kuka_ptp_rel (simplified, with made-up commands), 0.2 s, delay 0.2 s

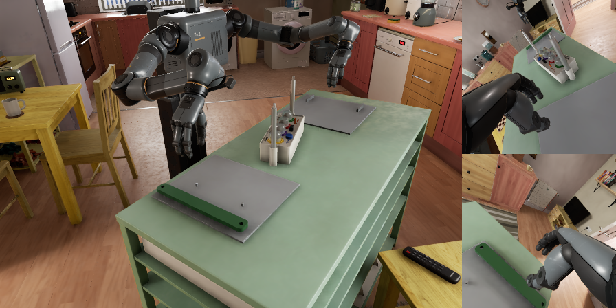R joints 25 64 -11 96 30 -106 86, 558 -544 1089, 2 -1 -100, 19 -98 1, 56, tips 17 11 123, 27 83 125, 6 83 125, -13 40 66. L joints 42 59 -24 90 99 -85 -52, 595 265 1051, 0 0 -100, -17 98 0, 43, tips 16 -17 124, 26 -76 125, 6 -76 124, -13 -40 66. Torso joints 722. Base. Camera 1159 -1085 1512, -57 66 -49, 77 63 -5

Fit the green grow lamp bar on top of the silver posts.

R: PTP_REL {A1 -1.75, A2 -2.28, A3 -2.56, A4 -2.78, A5 -1.80, A6 3.56, A7 2.67}
L: PTP_REL {A1 0.07, A2 0.04, A3 0.05, A4 -0.02, A5 0.06, A6 -0.09, A7 0.03}
L: GRIP(43.1)
SET_torso({t1 -1.0})
